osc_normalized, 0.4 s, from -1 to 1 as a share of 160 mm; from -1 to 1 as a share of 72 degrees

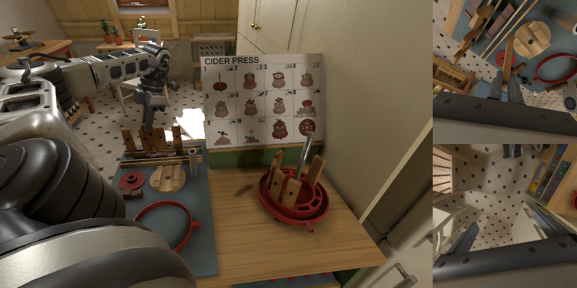R 369 -283 428, 0 0 -100, 0 100 0, 110. L 266 637 195, -32 3 -95, -5 -100 -1, 11. Base. Head 52 37. Camera 94 68 538, 50 63 -60, 78 -62 0

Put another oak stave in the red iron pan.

[0.000, 0.000, 0.000, 0.000, 0.000, 0.000, -1.00, 0.342, -0.418, 0.186, 0.026, -0.128, 0.413, 1.00, 0.000, 0.000, 0.000, 0.000, 0.000]
